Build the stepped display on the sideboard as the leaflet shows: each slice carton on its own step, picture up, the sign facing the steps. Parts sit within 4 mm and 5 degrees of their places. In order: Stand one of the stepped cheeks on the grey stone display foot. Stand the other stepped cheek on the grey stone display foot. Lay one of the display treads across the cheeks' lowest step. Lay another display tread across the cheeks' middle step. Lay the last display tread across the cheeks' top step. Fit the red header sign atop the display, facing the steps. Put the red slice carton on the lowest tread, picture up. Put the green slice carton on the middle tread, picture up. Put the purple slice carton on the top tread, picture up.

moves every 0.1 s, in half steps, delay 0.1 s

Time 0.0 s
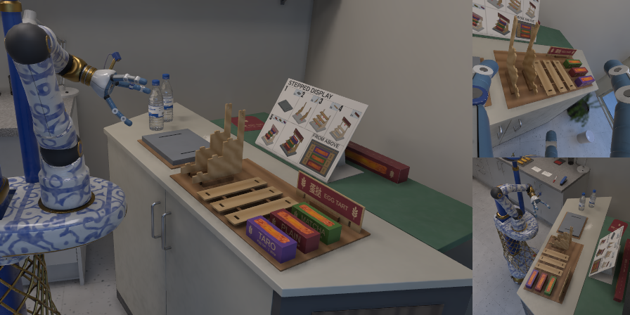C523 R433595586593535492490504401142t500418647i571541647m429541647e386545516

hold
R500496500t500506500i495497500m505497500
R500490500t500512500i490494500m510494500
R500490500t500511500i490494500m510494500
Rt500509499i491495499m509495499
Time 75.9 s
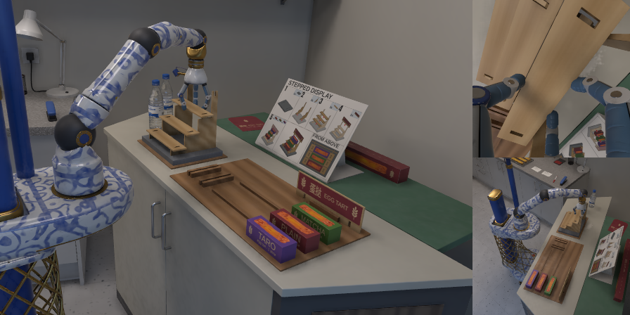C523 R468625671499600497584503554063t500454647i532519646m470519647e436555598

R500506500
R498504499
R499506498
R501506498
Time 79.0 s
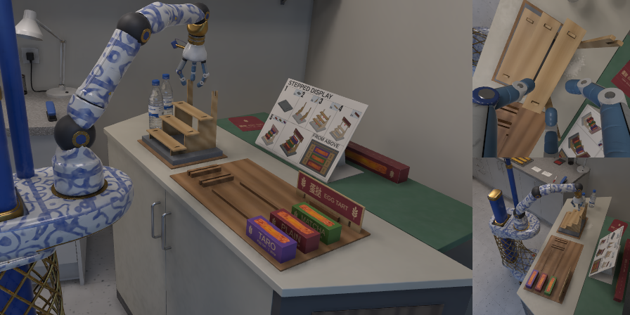C523 R465597663489598519585500553045t500468646i525515646m474515647e431542581

R496482484t500504500i497498499m504498499
R499494496503500503500t500513496i488493494m513493494
Rt500502501i503502501m497502501
hold
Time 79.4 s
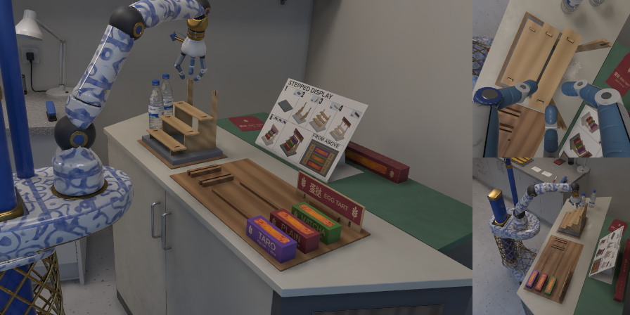C523 R464592660485596525586500552031t500473645i519511644m481511645e429538575

hold
hold
B500498500
B501493500
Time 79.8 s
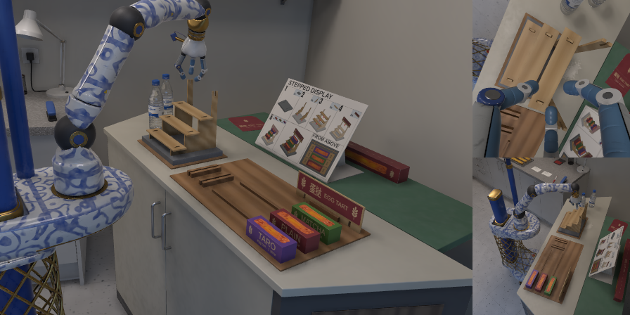C523 R464592660485595526586500552039t500472647i523514646m476514646e429538575

B501486500
B501479499
B501472499
B501465499
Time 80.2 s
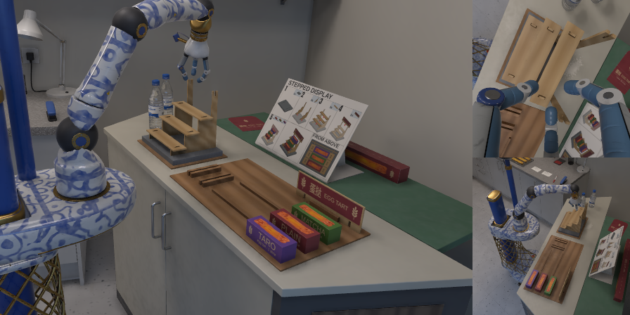C523 R468592656485595526586500552039t500472647i524514646m476514646e433539571

B502458499
R501498498 B502452499
B502448499
B502444499
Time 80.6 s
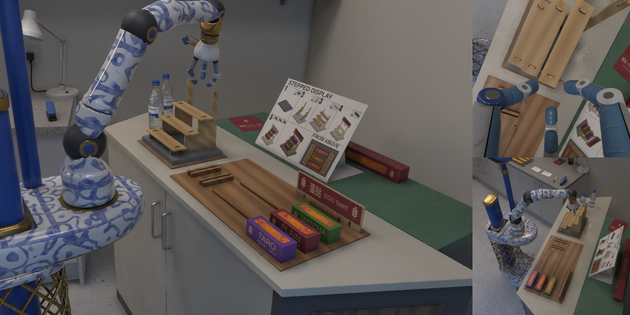C523 R478592642485595526586500551039t500472647i524514646m476514646e443538557

B502440499
B502437499
B503435499
B503435499
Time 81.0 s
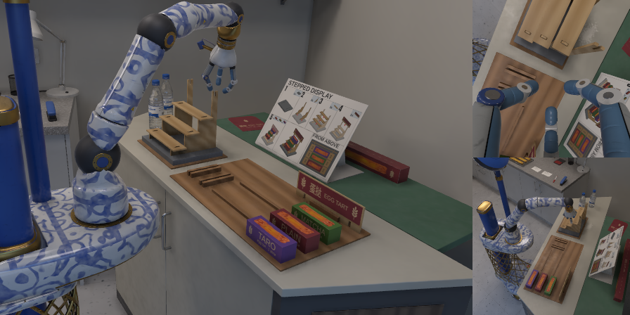C523 R493592622485595526586500551039t500472647i524514646m476514646e457539537

B502435499
B502437498
B503439498
B503442499
